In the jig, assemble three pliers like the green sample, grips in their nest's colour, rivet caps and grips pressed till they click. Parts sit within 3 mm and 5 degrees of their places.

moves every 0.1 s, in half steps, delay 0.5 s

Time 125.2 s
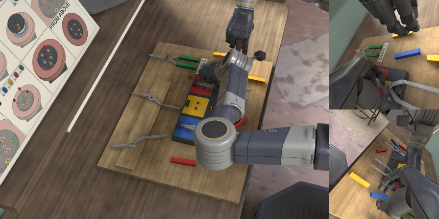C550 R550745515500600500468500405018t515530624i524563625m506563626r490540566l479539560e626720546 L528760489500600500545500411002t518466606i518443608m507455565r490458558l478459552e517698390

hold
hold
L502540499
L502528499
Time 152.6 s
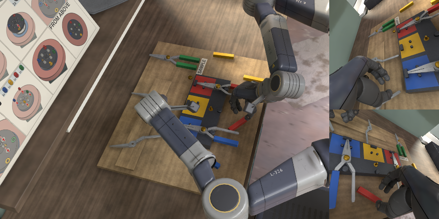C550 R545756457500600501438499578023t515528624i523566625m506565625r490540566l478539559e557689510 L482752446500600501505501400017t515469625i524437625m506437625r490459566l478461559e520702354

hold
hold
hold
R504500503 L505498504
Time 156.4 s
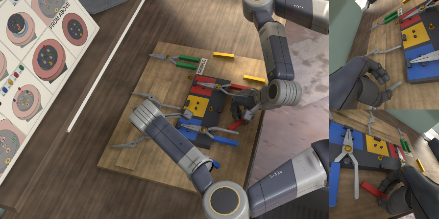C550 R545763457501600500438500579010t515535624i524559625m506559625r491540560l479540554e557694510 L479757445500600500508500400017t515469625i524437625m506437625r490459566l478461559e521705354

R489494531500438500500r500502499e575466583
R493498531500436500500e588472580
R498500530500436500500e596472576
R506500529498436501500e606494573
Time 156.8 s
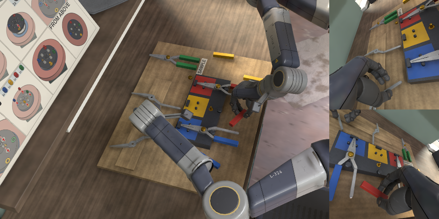C550 R544755459500600500424500566010t515535624i524559625m506559625r490540558l479541552e560681514 L479757444500600500508500400017t515469625i524437625m506437625r490459566l478461559e521704354

R516500526498436501500e611524570
R524498519498436501500e609538558
R529498512500436500500e597532542
R529500507500438500500e580522528
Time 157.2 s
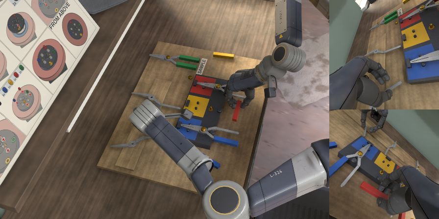C550 R542753465500600500403500524010t515535624i524559625m506559625r490542556l478541551e576673531 L479757445500600500508500400017t515469625i524437625m506437625r490459566l478461559e521704354

R528500506500442500500e559504514
R526500507500444500500e545506508
R526500507500444500500e540516511
R528500506498444501500e531530507
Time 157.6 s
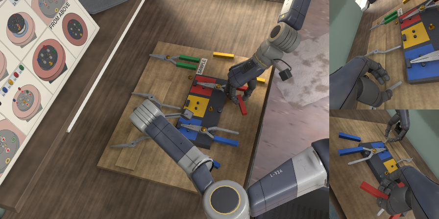C550 R544753470500600500402500482010t515535624i524559625m506559625r490542556l478541551e599676546 L479757445500600500508500400017t515469625i524437625m506437625r490459566l478461559e521704354

R530506505500442500500
R531512504500444500500
R524522503500456500500
R514528501500468500500
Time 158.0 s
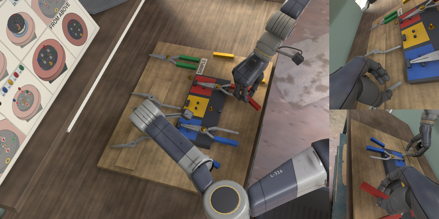C550 R551753473501600500422501437010t515535624i524559625m506559625r490542556l478541551e614678550 L479757445500600500508500400017t515469625i524437625m506437625r490459566l478461559e521704354

R508518498500482500500
R504506498
R502500499
hold
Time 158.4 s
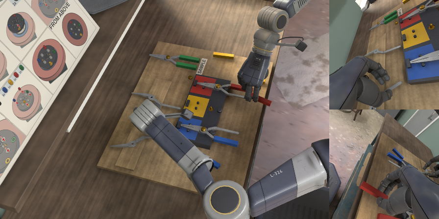C550 R556754474500600500450500413010t515535624i524559625m506559625r490542556l478541551e620687552 L479757445500600500508500400017t515469625i524437625m506437625r490459566l478461559e521704354

hold
R500498500501500497500
R496498500500500496500
R496500500499500494500
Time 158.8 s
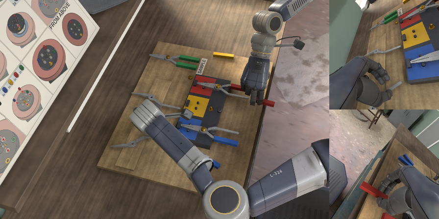C550 R558759474500600499468499405010t515535624i524559625m506559625r490542556l478541551e619693552 L479757445500600500508500400017t515469625i524437625m506437625r490459566l478461559e521704354

R496500500499498494500e484496499
R496498500
R494498501499500498500
R494500501
R495500503
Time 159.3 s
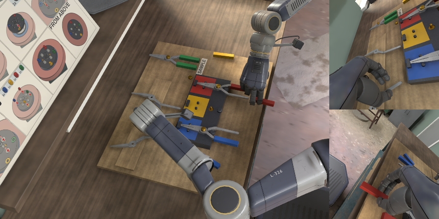C550 R558758474502600499469500405010t515535624i524559625m506559625r490542556l478541551e618693552 L479757445500600500508500400017t515469625i524437625m506437625r490459566l478461559e521704354

R495498503
R496498500
hold
hold
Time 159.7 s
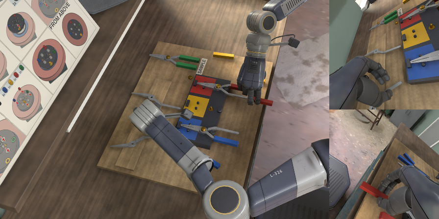C550 R557758475505600499469500405010t515535624i524559625m506559625r490542556l478541551e616692551 L479757445500600500508500400017t515469625i524437625m506437625r490459566l478461559e521704354

hold
hold
hold
hold
